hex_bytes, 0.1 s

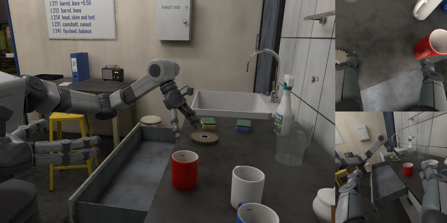R -199 185 451, 49 7 87, 86 12 -49, 126, tips 0 -75 146, 12 74 147, -12 74 147. L 74 314 822, 43 85 -32, -53 -5 -85, 126, tips 0 74 146, 12 -73 147, -12 -73 147. Camera 1293, 0 29 96, 100 -1 0

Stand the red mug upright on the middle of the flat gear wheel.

8008008008008008000008008008008008008008008008008428D37FA79C8808B82088007CF802800833802800826802
